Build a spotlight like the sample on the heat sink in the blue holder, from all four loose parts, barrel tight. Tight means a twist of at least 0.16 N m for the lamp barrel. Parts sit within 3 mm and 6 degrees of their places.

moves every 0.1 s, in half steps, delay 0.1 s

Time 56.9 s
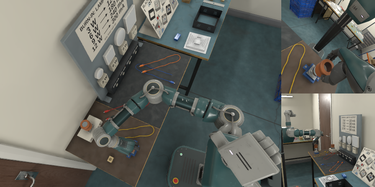C566 R465762286501600499597499476050t515513624i524578626m506579625r490542556l478542551e501702339

hold
R500500497
hold
R501500499
hold
R501498499
R501500499
R501504499503500500500
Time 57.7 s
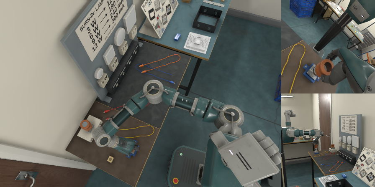C566 R465762286501600499597499476050t515513624i524578626m506579625r490542556l478542551e501702339

R501508501506500500500
R501508501506500500500
R503508500506500500500
R503506500
R501506499503500500500
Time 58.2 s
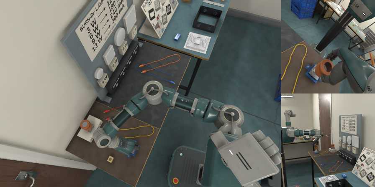C566 R465764287501600503597500476050t515513624i524578626m506579625r490542556l478542551e501703338

R501508499
R501510499
R501510499
R500508497
R502508496
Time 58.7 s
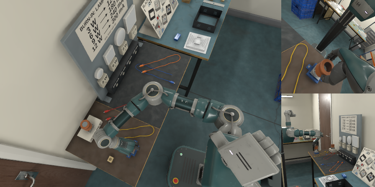C566 R465767288501600504597500476050t515513624i524578626m506579625r490542556l478542551e501704338

R503510497
R503510497
R501510499
R500508497
R500508497
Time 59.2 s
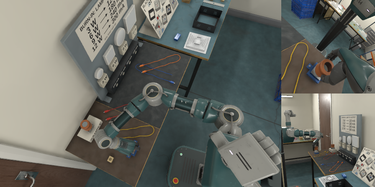C566 R465770288501600504597500476050t515513624i524578626m506579625r490542556l478542551e501706337

R503508497
R503510497
R501510499
R501510499
R501508499e499502496
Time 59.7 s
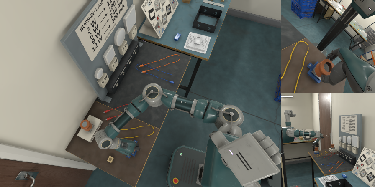C566 R465773288501600504597500476050t515513624i524578626m506579625r490542556l478542551e501708337

R503508497e499500496
R502508496e497502494
R500510497e497504494
R501510499
R501508499t500521497i499489498m500491499r500501500
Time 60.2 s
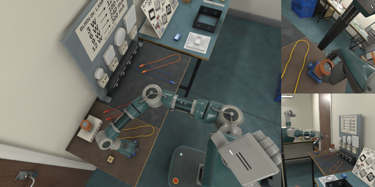C566 R465775287501600504597500476050t515513624i524578626m506579625r490542556l478542551e500708336

R501508499
R501506499
R501498499
hold
hold
hold
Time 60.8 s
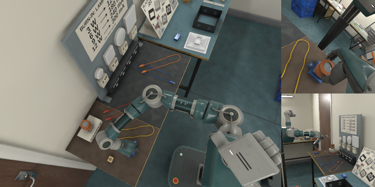C566 R465776287501600504597500476050t514513624i524578625m506579625r490543556l478542551e500709336

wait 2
R501500499496518501500t502522497m500491498
R503500500491542503500
R503502500494570503500e532510557
R501502499499592501500
R501502499500604500500
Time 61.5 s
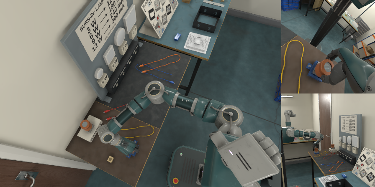C566 R465777287500600500586500449050t514513624i524578625m506579625r490543556l478542551e505710344

R501504499500608500500e560502578
R501504499500606500500t504521497m500490498
R500504500500604500500
R499504499500594500500e545472548
R500504500501582501500e526450530
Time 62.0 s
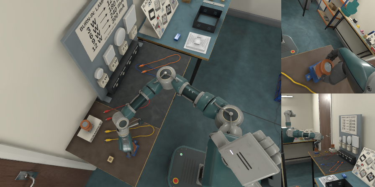C566 R465777287500600500506500400050t514514624i524579625m506579625r490543556l478542551e520710363

R500504500501574501500
R500504500501566501500
R503504500500560500500
R503504500500560500500
R503506500501566499500
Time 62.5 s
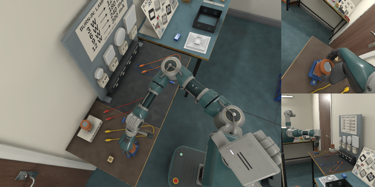C566 R465776287500600499443500418050t516514625i524579625m506579625r490543556l478542551e524698368

R501506501503578500500e528616506
R501506501501588501500
R501506504501602501500
R499506501503606500500
R500506500503608500500t499521496e449546441
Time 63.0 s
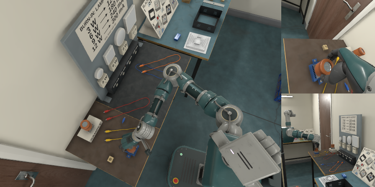C566 R465776287500600499402500479050t517514625i524579625m506579625r490543556l478542551e527717367

R501506501503602500500t499515498i499492499m500493499
R501504501503584500500t500504500i500498500m500498500
R503504500501562499500t501500500i500501500m500501500
R503504500501534499500t501500500i500502500m500502500
R503504500t500499500i500503500m500503500
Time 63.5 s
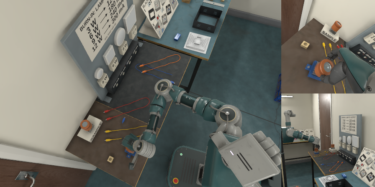C566 R464776287500600498418501557052t517512625i525579625m506579625r490543556l478542551e516728351

Rt500499500i500503500m500503500
R501500499503500500500t499496500i500506500m500506500r500499502l500499501
Rt498496500i499505500r500498503l500498504
R502498496500496500500i499503500r500498507l501497504
R502496493500474500500t499499500r500500504l501499505e505482517
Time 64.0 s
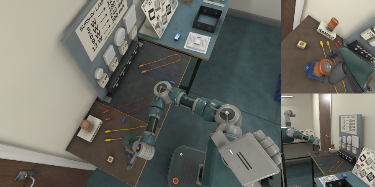C566 R465777288500600499421500561061t517508625i525584625m506584625r490543557l478541551e515729350

R502494490500448500500t499501500r500499503
R502496493500424500500r500500502l500500502
R502498496500406500500l500500502e548458568
R501500499500396500500r500500502
R501500499500396500500r500500502l500500502e545448556
